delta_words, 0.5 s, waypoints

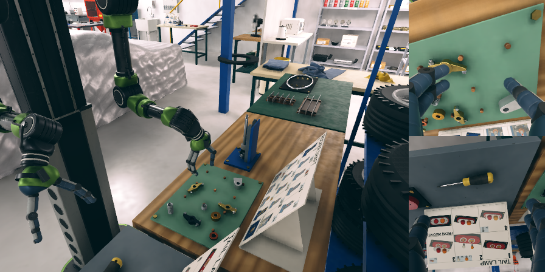R -355 502 464, 50 82 -29, 50 0 86, 126, tips 0 -75 146, 12 74 147, -12 74 147. L -1 618 835, 9 99 -10, 77 0 64, 74, tips 0 46 145, 12 -45 147, -12 -45 146. Base. Camera 1581, 0 49 87, 100 -1 0

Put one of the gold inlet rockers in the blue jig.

R near 1t500500500i500500500m500500500 L left 33 down 28 near 51 tipaway 1 cw 1 tipleft 1 open 1t500500500i500500500m500500500 B500500500
